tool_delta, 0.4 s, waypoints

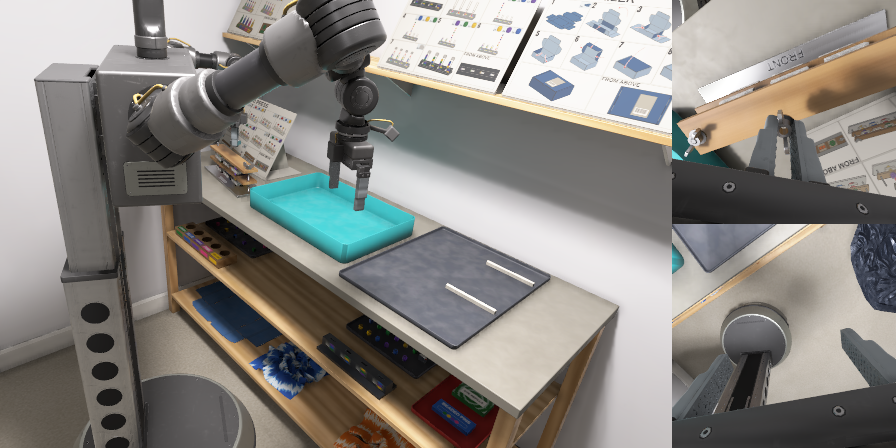R 55 386 931, 0 100 0, 43 0 -90, 110. L -342 564 1787, 0 100 0, 1 0 100, 14. Base. Camera 733, 4 44 90, 100 -9 0

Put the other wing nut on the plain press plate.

R500500500 L570600500500500501494 B500500500
